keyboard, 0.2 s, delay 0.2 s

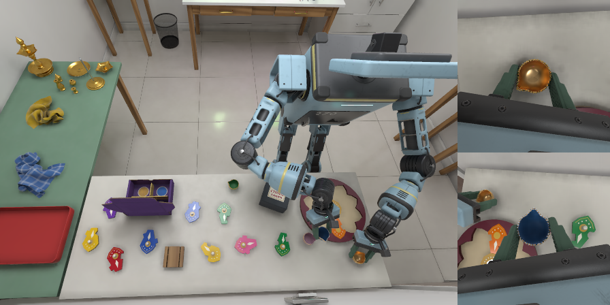R 394 936 165, 21 83 -52, -93 1 -37, 49. L 588 1071 91, -16 84 -53, -95 0 30, 51. Base. Camera 1096, 3 88 48, 100 -3 0

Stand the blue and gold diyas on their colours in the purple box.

R> w7 x9 L> r10 x11
